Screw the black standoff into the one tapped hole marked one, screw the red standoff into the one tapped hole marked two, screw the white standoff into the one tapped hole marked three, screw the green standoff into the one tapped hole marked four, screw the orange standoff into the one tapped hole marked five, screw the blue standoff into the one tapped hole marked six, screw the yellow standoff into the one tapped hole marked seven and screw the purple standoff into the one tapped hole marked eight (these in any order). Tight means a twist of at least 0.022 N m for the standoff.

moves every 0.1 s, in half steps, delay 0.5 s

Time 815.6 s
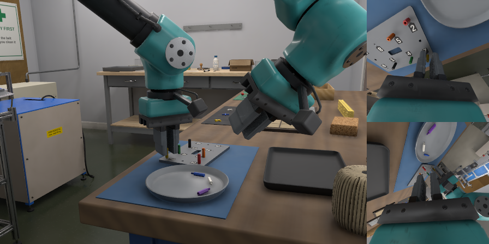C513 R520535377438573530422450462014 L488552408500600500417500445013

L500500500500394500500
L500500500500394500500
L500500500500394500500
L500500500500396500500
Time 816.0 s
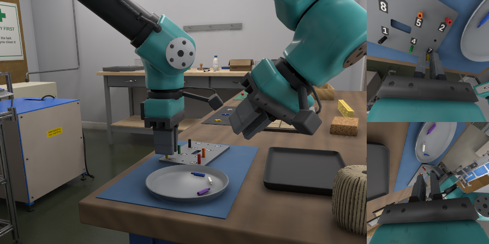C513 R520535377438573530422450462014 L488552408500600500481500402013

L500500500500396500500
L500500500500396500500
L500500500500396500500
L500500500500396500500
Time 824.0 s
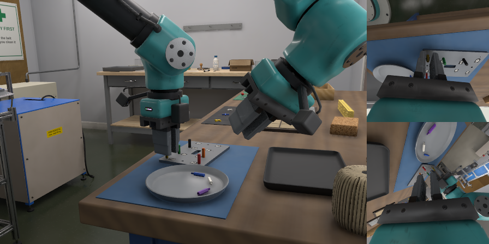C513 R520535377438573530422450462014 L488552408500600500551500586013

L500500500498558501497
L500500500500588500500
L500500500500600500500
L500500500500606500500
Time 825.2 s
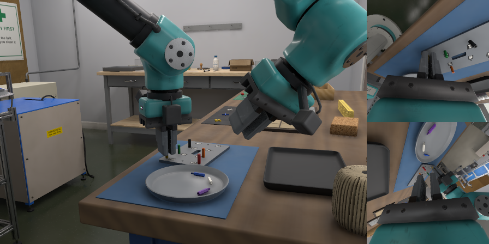C513 R520535377438573530422450462014 L488552408500600500592500539005

L500500500500606500500
L500500500500606500500
L500500500500606500500
L500500500500606500500
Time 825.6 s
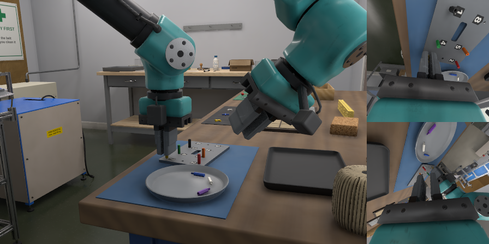C513 R520535377438573530422450462014 L488552408500600500588500453005

L500500500500604500500
L500500500500606500500
L500500500500606500500
L500500500500606500500
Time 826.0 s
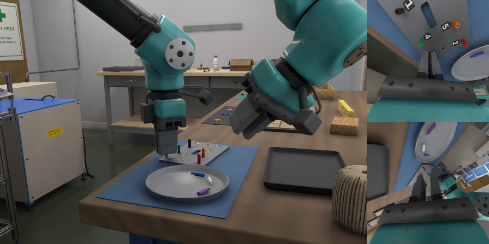C513 R520535377438573530422450462014 L488552408500600500527500404005

L500500500500606500500
L500500500500604500500
L500500500500606500500
L500500500500606500500
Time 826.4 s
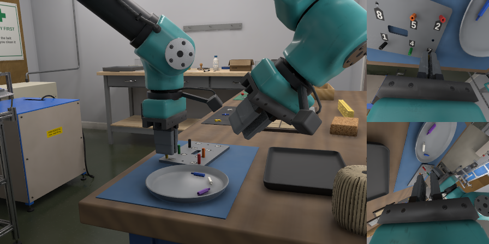C513 R520535377438573530422450462014 L488552408500600500451500413005

L500500500500604500500
L500500500500604500500
L500500500500604500500
L500500500500594500500
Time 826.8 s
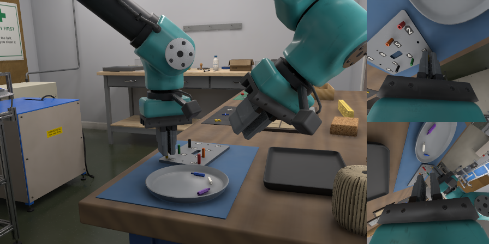C513 R520535377438573530422450462014 L488552408500600500406500465005

L500500500500568500500
L500500500500544500500
L500500500500520500500
hold
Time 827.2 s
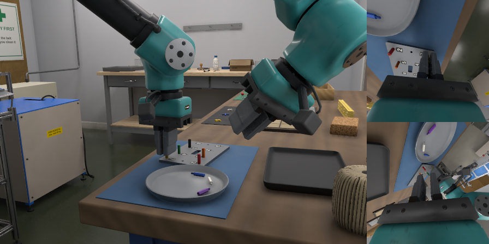C513 R520535377438573530422450462014 L488552408500600500415500552005

hold
L500500500500480500510
L500500500500456500508
L500500500500430500500
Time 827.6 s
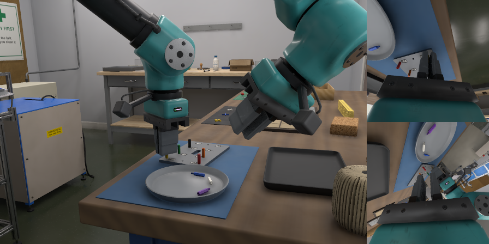C513 R520535377438573530422450462014 L488552408500600501446499584005

L500500500500408500500
L500500500500396500500
L500500500500394500500
L500500500500394500500
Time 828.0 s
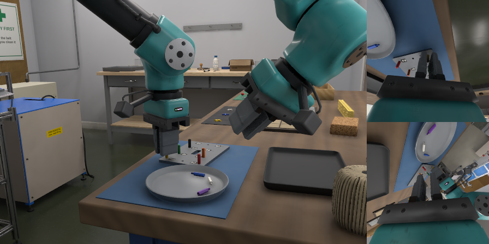C513 R520535377438573530422450462014 L488552408500600501438500579013

L500500500500396500500
L500500500500398500500
L500500500501394502500
L500500500501394502500
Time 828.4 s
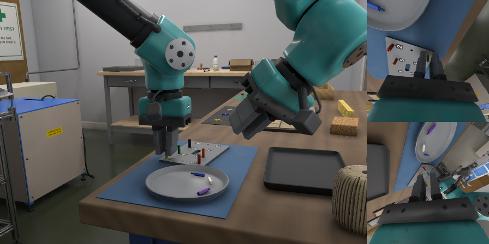C513 R520535377438573530422450462014 L488552408500600500402500521013

L500500500502396499500
L500500500502394499500
L500500500500394500500
L500500500500394500500
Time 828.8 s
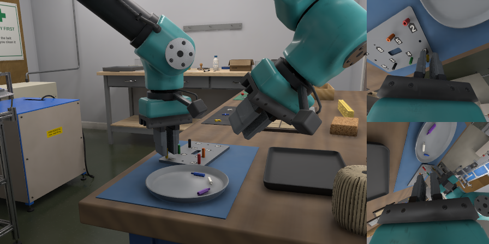C513 R520535377438573530422450462014 L488552408500600500417500445013

L500500500500396500500
L500500500500396500500
L500500500500396500500
L500500500500396500500
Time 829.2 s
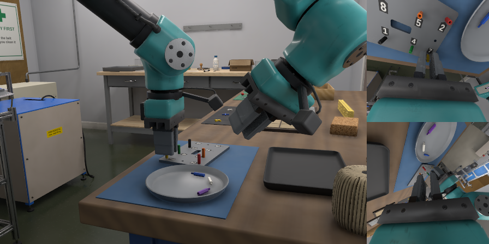C513 R520535377438573530422450462014 L488552408500600501482501402013

L500500500500396500500
L500500500502396499500
L500500500502396499500
L500500500500394500500
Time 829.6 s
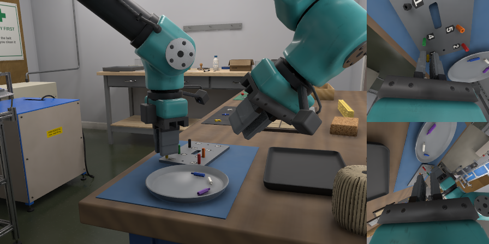C513 R520535377438573530422450462014 L488552408500600500550500413013

L500500500500396500500
L500500500500394500500
L500500500500394500500
L500500500500394500500
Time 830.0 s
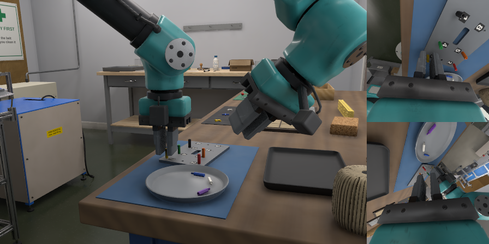C513 R520535377438573530422450462014 L488552408500600500597500474013

L500500500500394500500
L500500500500396500500
L500500500502414499500
L500500500502438499496
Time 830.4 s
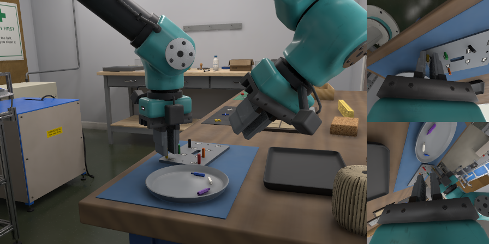C513 R520535377438573530422450462014 L488552408500600500580500560013

L500500500500480500500
L500502500498520501500
L500500500500558500497
L500500500500588500500
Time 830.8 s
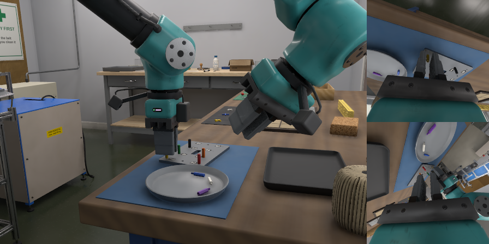C513 R520535377438573530422450462014 L488552408500600500523500597013

L500500500500602500500
L500500500500606500500
L500500500500606500500
L500500500500606500504
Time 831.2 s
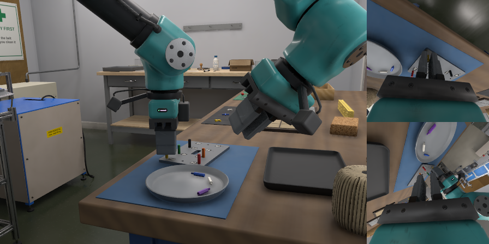C513 R520535377438573530422450462014 L488552408500600500504500600007

L500500500500604500500
L500500500498606501500
L500500500498606501500
L500500500500604500500
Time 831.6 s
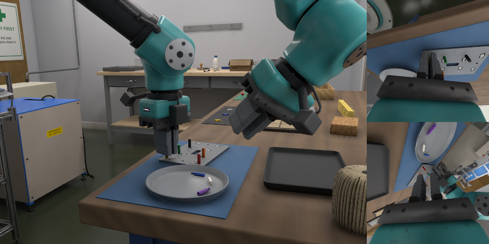C513 R520535377438573530422450462014 L488552408500600500576500565005

L500500500500604500500
L500500500500604500500
L500500500500604500500
L500500500500606500500
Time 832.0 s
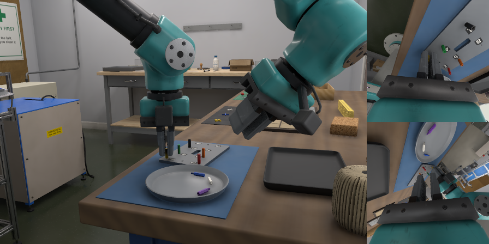C513 R520535377438573530422450462014 L488552408500600500600500500005

L500500500500606500500
L500500500500604500500
L500500500500604500500
L500500500500604500500
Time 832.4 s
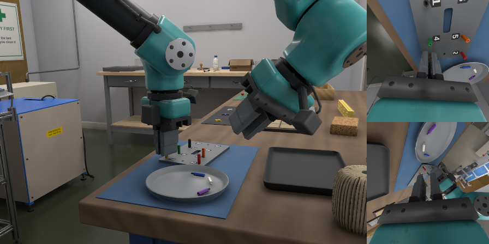C513 R520535377438573530422450462014 L488552408500600500571500429005

L500500500500606500500
L500500500500606500500
L500500500500606500500
L500500500500604500500
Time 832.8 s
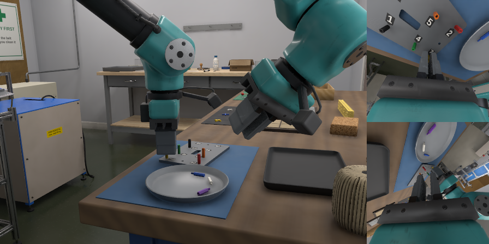C513 R520535377438573530422450462014 L488552408500600500488500401005

L500500500500606500500
L500500500500604500500
L500500500500604500500
L500500500500606500500
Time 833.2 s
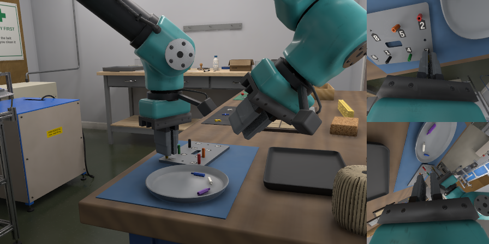C513 R520535377438573530422450462014 L488552408500600500427500432005

L500500500500604500500
L500500500500594500500
L500500500498572501500
L500500500498544501500
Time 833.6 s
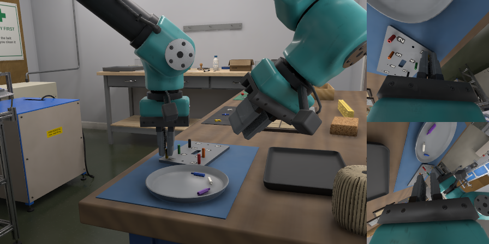C513 R520535377438573530422450462014 L488552408500600500401500514005

L500500500500520500500
hold
hold
L500500500500480500510
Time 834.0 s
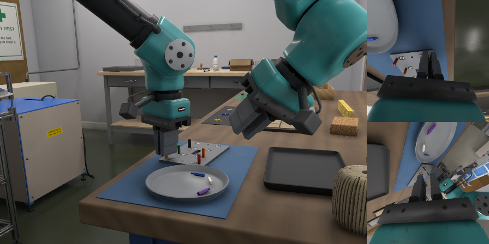C513 R520535377438573530422450462014 L488552408500600501435500576005

L500500500500456500507
L500500500500430500500
L500500500500408500500
L500500500500396500500
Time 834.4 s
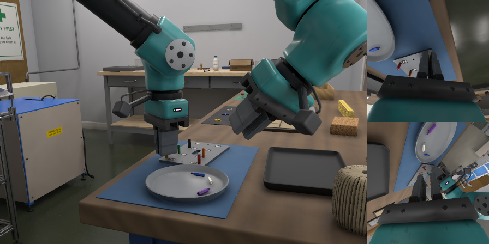C513 R520535377438573530422450462014 L488553408500600500447500585005

L500500500500396500500
L500500500503394501500
L500500500503394501500
L500500500500398500500
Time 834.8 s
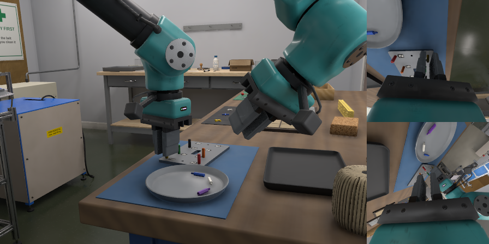C513 R520535377438573530422450462014 L488552408500600500424500564012

L500500500500394500500
L500500500500394500500
L500500500500396500500
L500500500500396500500
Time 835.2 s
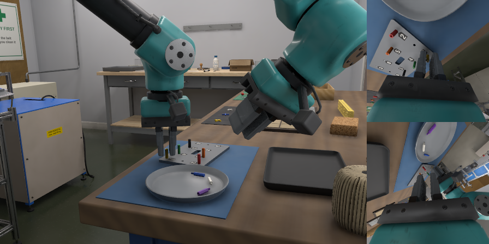C513 R520535377438573530422450462014 L488552408500600501402500481012

L500500500500396500500
L500500500502396499500
L500500500502396499500
L500500500500396500500
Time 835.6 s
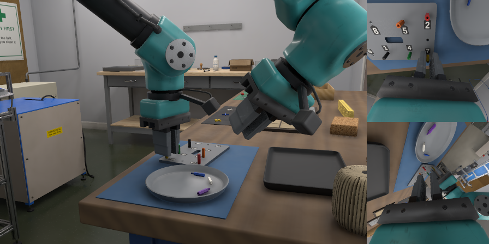C513 R520535377438573530422450462014 L488552408500600500445500416012

L500500500500396500500
L500500500500396500500
L500500500500396500500
L500500500500396500500
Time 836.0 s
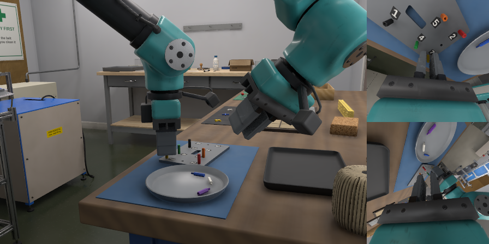C513 R520535377438573530422450462014 L488552408500600500512500401012

L500500500500394500500
L500500500500394500500
L500500500500396500500
L500500500500394500500
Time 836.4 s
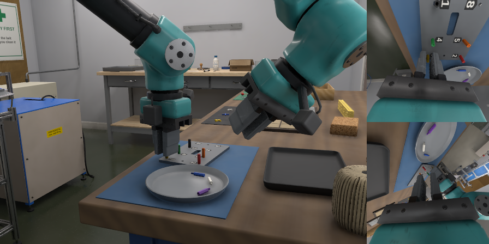C513 R520535377438573530422450462014 L488552408500600500579500439012

L500500500502396499500
L500500500502396499500
L500500500500396500500
L500500500500396500500
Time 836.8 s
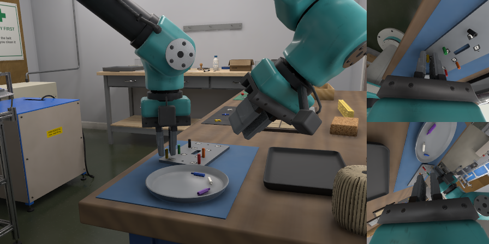C513 R520535377438573530422450462014 L488552408500600500599500514012

L500500500500414500500
L500500500500438500496
L500500500500478500500
L500500500500518500500
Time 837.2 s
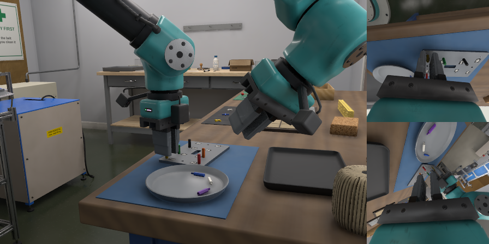C513 R520535377438573530422450462014 L488552408500600500551500586012

L500500500500558500497
L500500500500588500500
L500500500500602500500
L500500500500606500500
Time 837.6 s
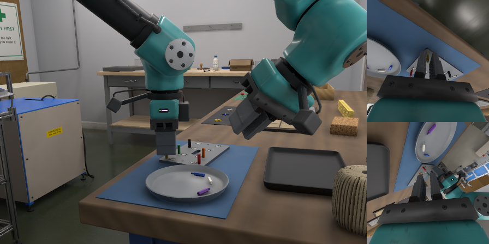C513 R520535377438573530422450462014 L488552408500600500497500600007

L500500500500606500500
L500500500500606500504
L500500500498604501500
L500500500498606501500
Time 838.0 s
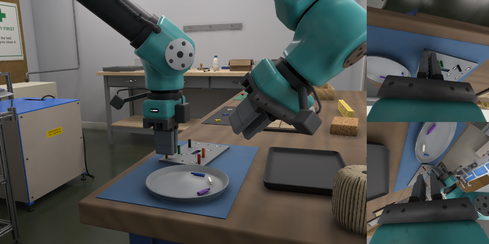C513 R520535377438573530422450462014 L488552408500600500544500590004

L500500500500604500500
L500500500500606500500
L500500500500604500500
L500500500500604500500
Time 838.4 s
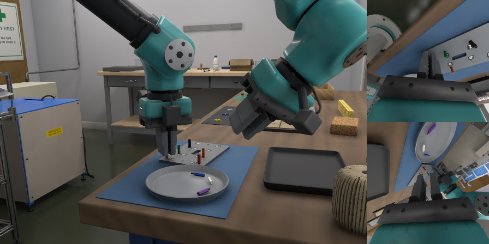C513 R520535377438573530422450462014 L488552408500600500595500530004

L500500500500606500500
L500500500500604500500
L500500500500604500500
L500500500500606500500
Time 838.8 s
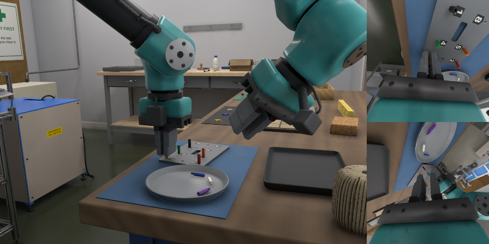C513 R520535377438573530422450462014 L488552408500600500592500461004

L500500500500606500500
L500500500500606500500
L500500500500606500500
L500500500500604500500
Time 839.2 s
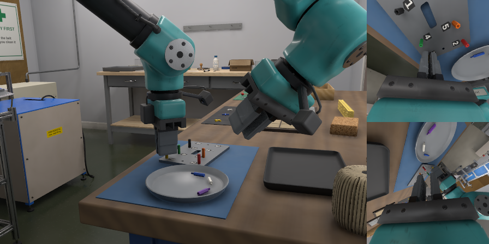C513 R520535377438573530422450462014 L488553408500600500528500404004

L500500500500604500500
L500500500500604500500
L500500500500606500500
L500500500500606500500
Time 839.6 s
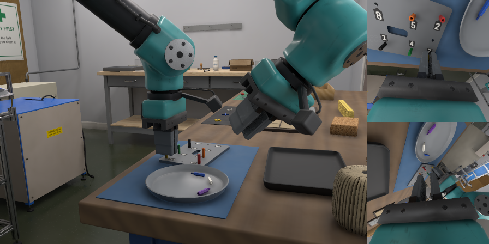C513 R520535377438573530422450462014 L488553408500600500451500413004

L500500500500606500500
L500500500500606500500
L500500500500604500500
L500500500500594500500
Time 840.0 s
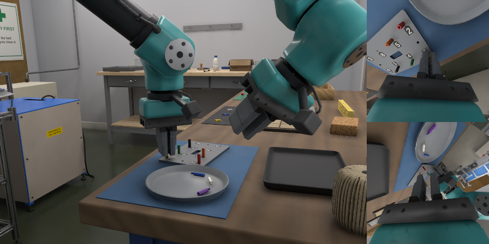C513 R520535377438573530422450462014 L488553408500600500403500474004

L500500500500570500500
L500500500500542500500
L500500500500518500500
hold
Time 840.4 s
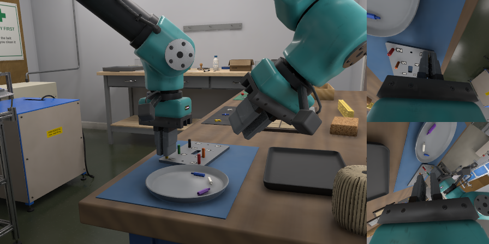C513 R520535377438573530422450462014 L488553408500600500415500552004

hold
L498500501
L494500500
L487500501
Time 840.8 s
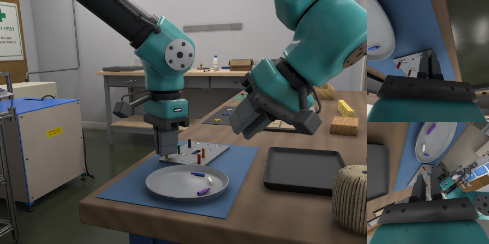C513 R520535377438573530422450462014 L488553408500600500445500583004

L485500501
L484500502
L481500501
L479500502
L481500501
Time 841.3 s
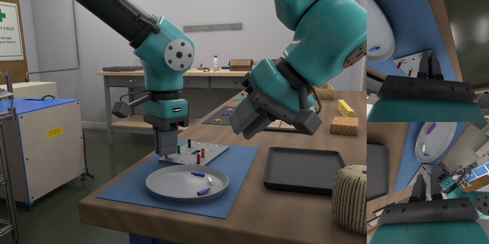C513 R520535377438573530422450462014 L487553408500600501447500585004

L487500501
L492500501
hold
hold
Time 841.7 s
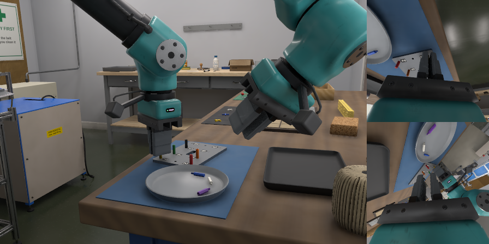C513 R520535377438573530422450462014 L485553408500600501447500585004

hold
hold
hold
L500500500500484500510
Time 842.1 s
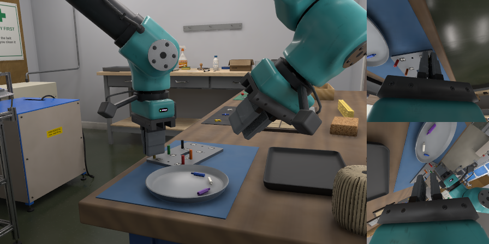C513 R520535377438573530422450462014 L481553408500600500446500584004

L500500500500462500508
L500500500500432500500
L500500500500408500500
L500500500500396500500
L500500500500394500500
L500500500500396500500
